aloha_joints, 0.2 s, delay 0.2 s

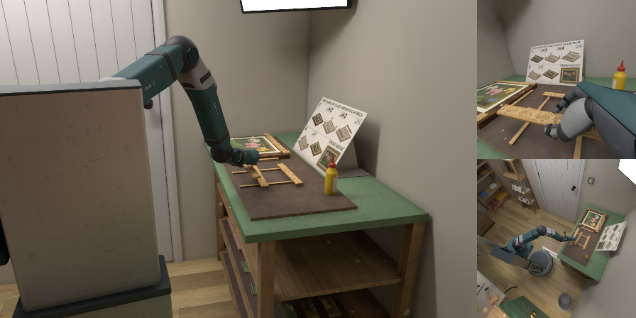R joints 53 59 98 -41 57, 506 -523 90, 74 -14 -66, -8 -99 12, 14, tips 15 26 124, 15 66 126, 7 45 63. Torso joints 691. Base. Camera -744 -82 562, 90 -29 -32, -31 -95 -1
[0.917, 1.034, 1.716, -0.712, 0.989, 0.15, 0.015, 0.026, 0.124, 0.015, 0.066, 0.126, 0.007, 0.045, 0.063, 0.691, 0.000, 0.000, 0.000]

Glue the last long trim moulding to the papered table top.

[0.914, 1.035, 1.712, -0.708, 0.988, 0.00, 0.016, 0.042, 0.120, 0.017, 0.050, 0.121, 0.007, 0.044, 0.063, 0.691, 0.013, 0.000, -0.003]
